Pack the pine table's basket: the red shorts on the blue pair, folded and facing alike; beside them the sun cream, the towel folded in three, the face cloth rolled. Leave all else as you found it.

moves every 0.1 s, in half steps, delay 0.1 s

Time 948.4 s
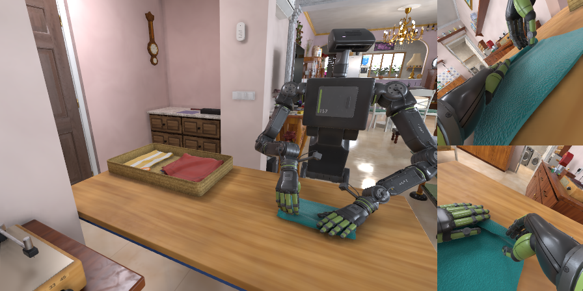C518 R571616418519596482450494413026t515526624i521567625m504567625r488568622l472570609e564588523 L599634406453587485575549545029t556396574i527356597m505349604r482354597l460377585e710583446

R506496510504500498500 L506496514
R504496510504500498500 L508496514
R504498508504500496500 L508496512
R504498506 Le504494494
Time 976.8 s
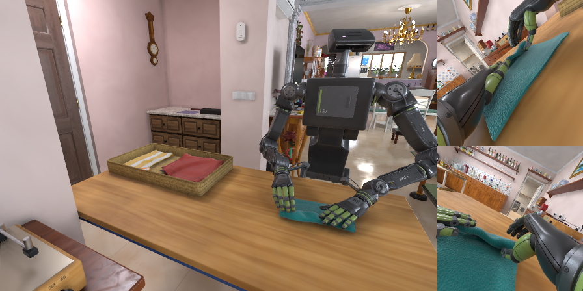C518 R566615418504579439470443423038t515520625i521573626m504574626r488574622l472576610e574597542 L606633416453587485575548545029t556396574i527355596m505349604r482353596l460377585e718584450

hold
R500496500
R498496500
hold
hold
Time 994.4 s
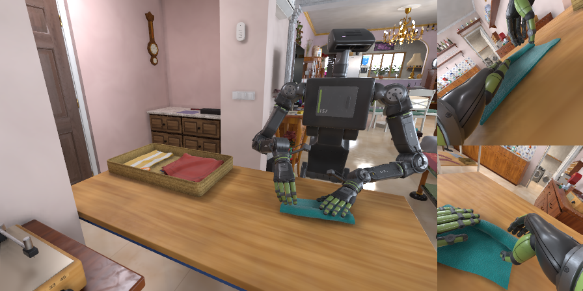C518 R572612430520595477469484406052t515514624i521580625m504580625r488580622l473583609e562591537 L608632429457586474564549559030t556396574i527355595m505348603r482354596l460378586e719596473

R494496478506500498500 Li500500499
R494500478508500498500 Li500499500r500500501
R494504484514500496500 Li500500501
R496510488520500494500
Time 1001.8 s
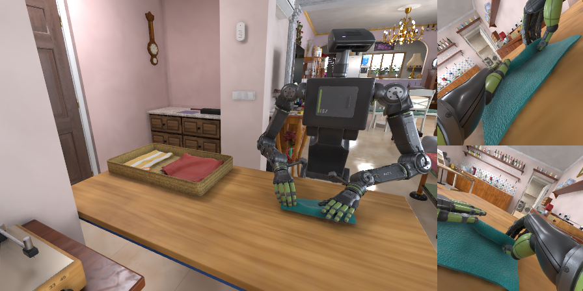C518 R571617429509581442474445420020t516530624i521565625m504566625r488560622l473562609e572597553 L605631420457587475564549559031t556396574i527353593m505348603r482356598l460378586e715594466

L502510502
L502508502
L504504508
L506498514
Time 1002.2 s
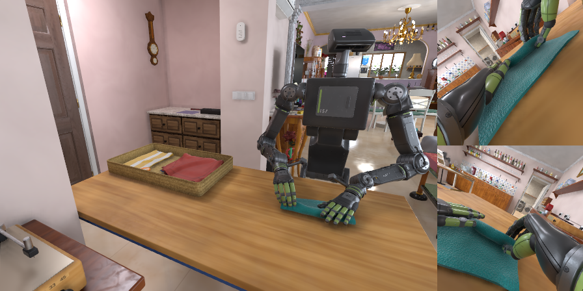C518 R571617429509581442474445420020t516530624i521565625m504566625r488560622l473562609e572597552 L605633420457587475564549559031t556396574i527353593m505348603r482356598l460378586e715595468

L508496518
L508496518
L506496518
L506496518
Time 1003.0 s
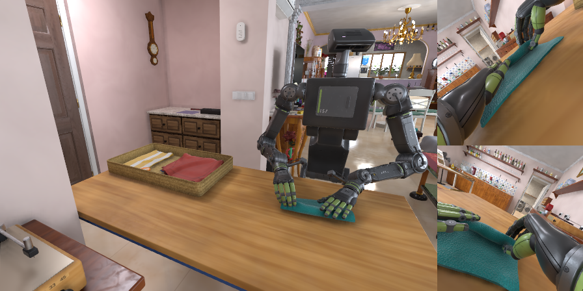C518 R571617429509581442474445420020t516530624i521564625m504566625r488560622l473562609e572597552 L608632428457587475564549559031t556396574i527353593m505348603r482356598l460378586e718596473

L506496518
L506498518
L504496512e506498500
L502496504
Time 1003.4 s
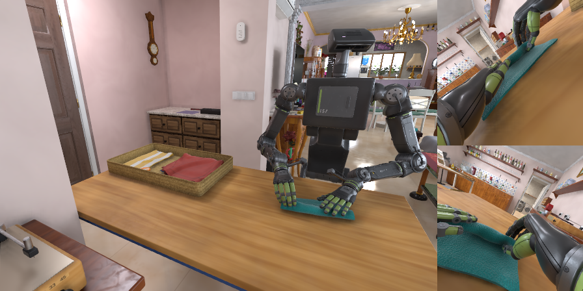C518 R571617429509581442474445420020t515530624i521564625m504566625r488560622l473562609e572597552 L609632431457587475564549560031t556396574i527353593m505348603r482356598l460378586e720596476

hold
hold
hold
R502496504508500498500 L502498504
R504494508514500496500t500498500i500501500m500501500r500503500l499503500 L502496506
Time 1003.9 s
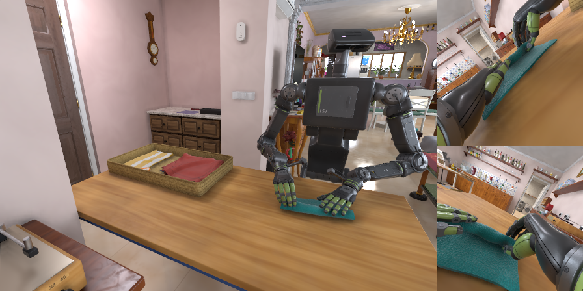C518 R571617429509581442474445420020t515530624i521564625m504566625r488560622l473562609e572597552 L610632431457587475564549559031t556396574i527353593m505348603r482356598l460378586e720596475

R504494510516500496500t500494500i500505500m500504500r500509500l500508500 L502496508
R504494510518500496500t500491500i500507500m500506500l501509500 L504496508500500498500
R506494512518500494500i500506500r500509500l501509500 L504496510
R506494514518500494500r500506500l500507500 L504498510
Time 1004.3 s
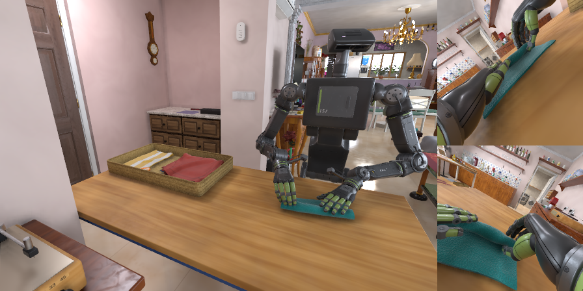C518 R572616431512587452472456415029t515525624i521569625m504570625r488567622l473568610e570596551 L610631433458587475564548559031t556396574i527353593m505348603r482356598l460378586e721596476

R506492514518500494500 L504498512
R506492514518500494500i500501500 L504496514
R506492512518500496500 L506496514
R504492512518500496500 L506496514
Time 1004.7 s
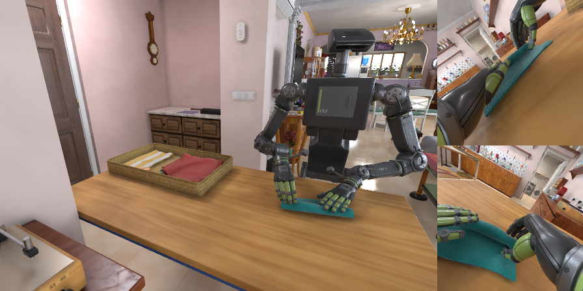C518 R574615434516592464470469410036t515521624i521572625m504572625r488573622l473575610e567595549 L611631435458587475564548559031t556396574i527353593m505348603r482356598l460378586e722596477

R504492512518500494500 L506496512
R504492512516500494500 L506498514
R506494514514500496500 L506498514
R506494512512500498500 L504496512
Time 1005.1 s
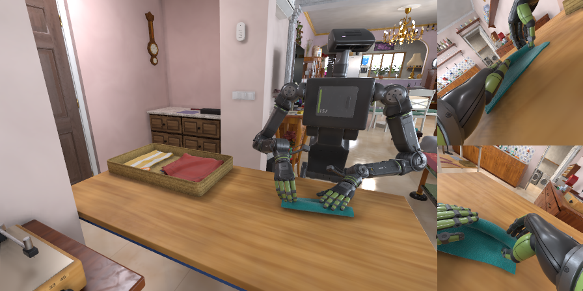C518 R575614437520595476469482406036t515521624i521572625m504572625r488573622l473575610e564594545 L612631437458587475564548559031t556396574i527353593m505348603r482356598l460378586e723596479

hold
hold
R502498504504500498500 L502498504
R502496508506500498500 L504498508
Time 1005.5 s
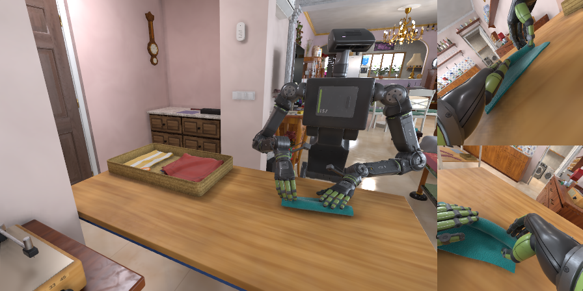C518 R575614439521596481469488406036t515521624i521572625m504572625r488573622l473575610e564593544 L612630439458587475564548559031t556396574i527353593m505348603r482356598l460378586e724596481

R502496508508500498500 L504498510
R504496508506500498500 L504498508500500502500
R504496506504500498500
hold
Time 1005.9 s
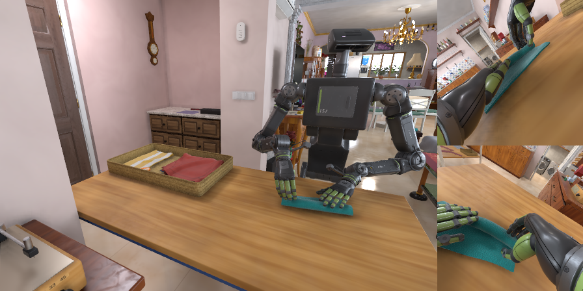C518 R576614440522596486469493405036t515521624i521572625m504572625r488573622l473575610e563593543 L613630440457587475564549560031t556396574i527353593m505348603r482356598l460378586e724596482

L500498502
hold
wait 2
R502494500494500502500t500493500i500507500m500507500r500507500l500507500 Lm500499500
R502490500486500504500
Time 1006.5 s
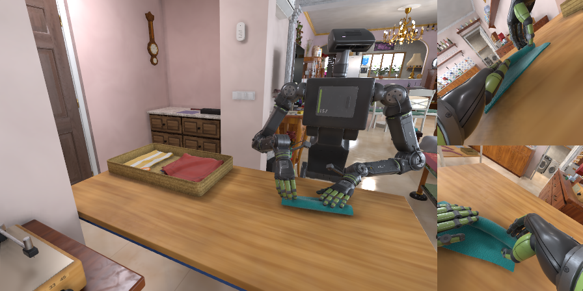C518 R576614441523596486469494405036t515521624i521572625m504572625r488573622l473575610e563593543 L613630440457587475564549560031t556396574i527353593m505348603r482356598l460378586e724597482

R504488502482500506500
R502488500484500506500 Lm500498497
R500492494 Lm500498497
R496496486502500500500
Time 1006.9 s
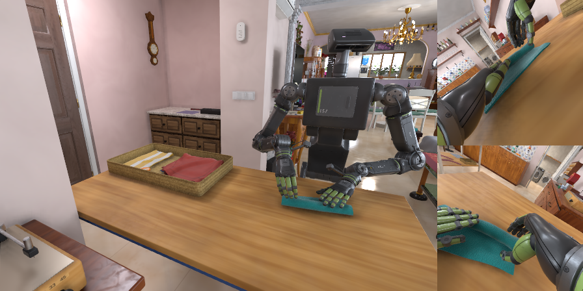C518 R576611440519595476469483406050t515515624i521579626m504579625r488579622l473582610e564593547 L613630441457587475564549560031t556396574i527353593m505346602r482356598l460378586e724597482

R496498482506500498500
R494498482508500498500 Lm500498497
R494506486514500496500
R496512488522500492500
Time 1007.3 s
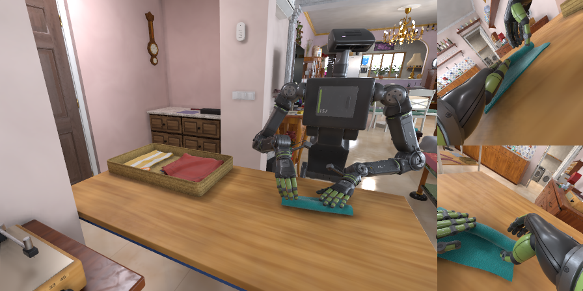C518 R575611437520596479469486406050t515514624i521579626m504579625r488580622l473582610e564593542 L613630440457587475564549560031t556396574i527353593m505347603r482356598l460378586e724597482

R498514490528500492500 Lm500498497
R498514492528500492500
R498512494524500492500 Lm500498497
R500510496520500494500 L502498502m500498497
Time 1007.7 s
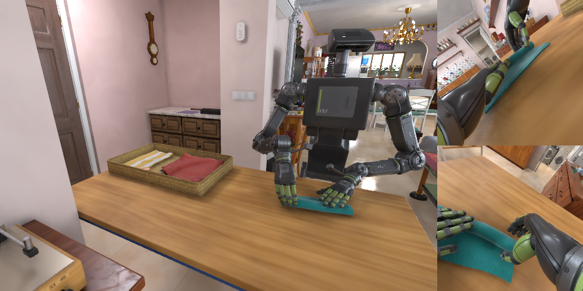C518 R574615435526597497469506405050t515514624i521579626m504579625r488580622l473582610e562590532 L613630440457587475564549560030t556396574i527353593m505348604r482356598l460378586e724597482

R500508498516500496500
R498508500514500496500 Lm500498497
R500504500510500496500
Lm500498497
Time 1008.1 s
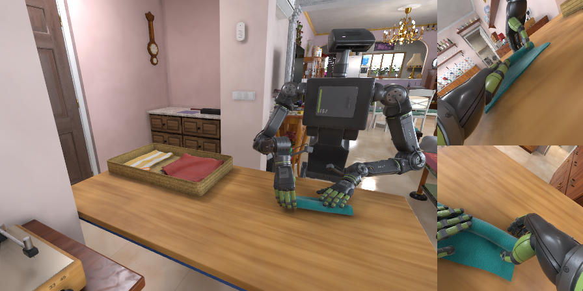C518 R574617435530595510470519407050t515514624i521579625m504579625r488580622l473582610e562588526 L613630441457587475564549560030t556396574i527353593m505349605r482356598l460378586e724596482

hold
Lm500498497
Rt500506500i500495500m500495500r500495500l500497500
R498498502 Lm500498497
R498498502502500502500i500495500m500495500r500495500l500497500
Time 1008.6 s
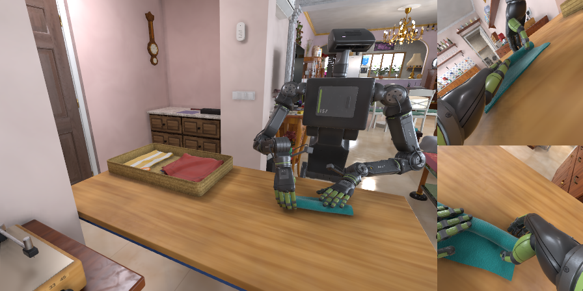C518 R574617434531594512470522407048t515515624i521579626m504578625r488579622l473581610e562588525 L613630441457587475564549559029t556396574i527353593m505350606r482356598l460378586e725596482

R498498502500500502500t500504500m500499500r500494500l500493500 Lm500498497
R500498502496500502500t500509498i500495499m500498499l500492500
R502500502494500502500t501514497i500493498m500497499r500495500
R502500502494500502500t500510498i500494499l500496500 Lm500498497
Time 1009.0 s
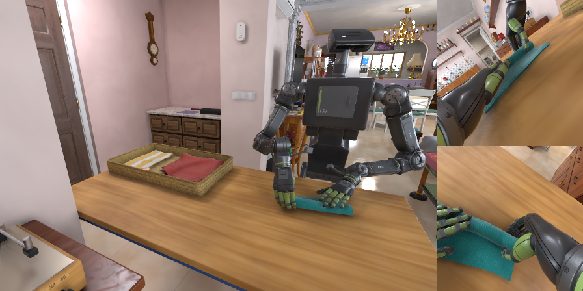C518 R574618435530595511470521407036t515522624i521573625m504574625r488571622l472574610e562588525 L613630440457587475564549560029t556396574i527353593m505350607r482356598l460378586e724596482

Rt500502500i500498500r500497500
Rm500498501r500497500l500497500
Rt500496502 Lm500498497
Rt500496501r500498500l500498500
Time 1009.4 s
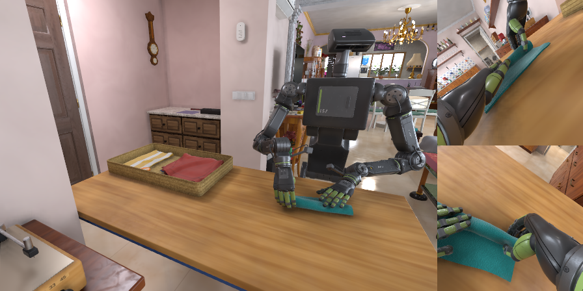C518 R574618435529595509469518406025t516530623i521568625m504571625r488567622l472569610e562588527 L613630441457587475564549559029t556396574i527353593m505351607r482356598l460378586e725596482

R502498502r500498500l500498500
Ri500500501m500499500r500498500l500498500 Lm500498497
R502498504494500502500t500501500 Lm500499499
R504498506484500504500i500499500
R504498508476500506500t500502500m500499500r500499500l500499500
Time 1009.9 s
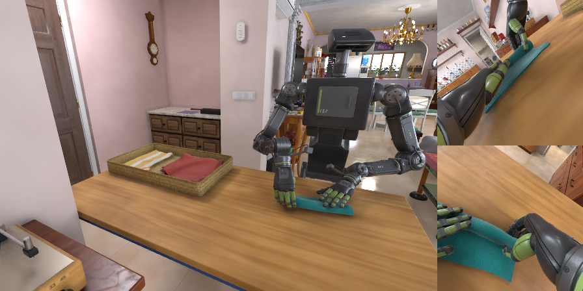C518 R574618435529596507469516406027t515527624i521569625m504569625r488564622l472567610e562589527 L613630440457587475564549559029t556396574i527353593m505351608r482356598l460378586e725596482

R504498510474500506500i500498500
R504498510476500506500
R504496510476500506500t500501500m500499500r500499500l500499500
R504496510476500508500
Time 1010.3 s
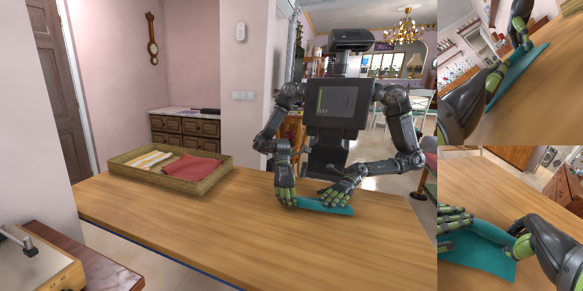C518 R574618436524597490469498405024t516528624i521567625m505568625r488564622l472566610e563592537 L613630441457587475564549560029t556396574i527353593m505351607r482356598l460378586e725596482

R504498510478500508500r500499500l500498500
R504498508478500506500t499500500m500499500r500499500
R504498508476500506500
R504498510474500508500r500499500
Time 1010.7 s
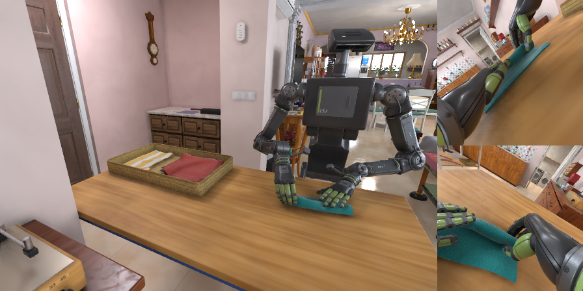C518 R575617437519595474470480407023t516529624i521566625m505567625r488563622l472564610e566594546 L613630441457587475564549560029t556396574i527353593m505351607r482356598l460378586e724596482

R506498514470500510500
R506498516466500512500t500499501
R506498514464500512500
R506498510472500508500r500499500
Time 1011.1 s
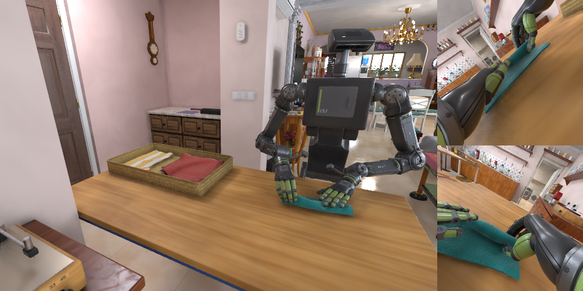C518 R575617439512588453472458414023t515528624i521566625m505567625r488562622l472564610e571596557 L613630441457587475564549559029t556396574i527353593m505351607r482356598l460378586e724596482

R504498506486500504500t500501500i500499500m499499500l500499500
Rr500499500
Rr500499500
Ri500499500m500499500l501499500
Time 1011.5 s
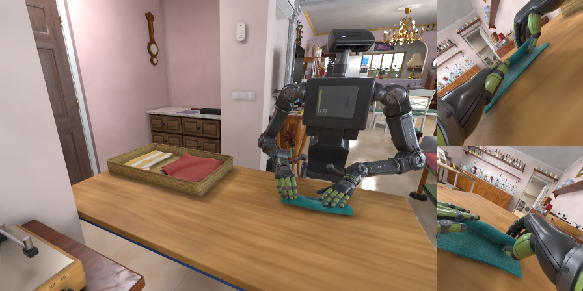C518 R576616440508581442474446420023t515528625i521566625m504566625r488561622l472563610e576597562 L613630441457587475564549559029t556396574i527353593m505351607r482356598l460378586e724596482

Rr500499500
Rt500501500 L500496500
Ri500499500 L498488498
Rm500499500l500499500 L496478492
Rr500499500 L496482486
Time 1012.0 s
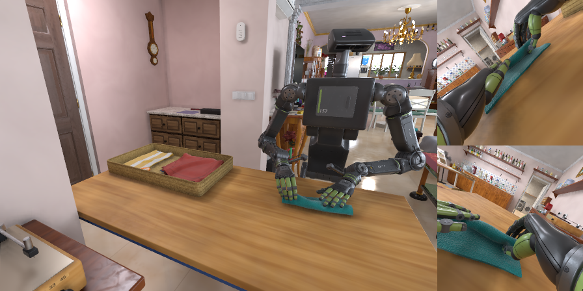C518 R576617439508581442474446420021t515529625i521565625m504565625r488560622l473562610e576597562 L613629440457587475564549560029t556396574i527353593m505351607r482356598l460378586e724596482

Rt500501500i500499500 L496492480
L498500478
Rm500499500 L496498476
Rt500501500i500499500r500499500l500499500 L496498478
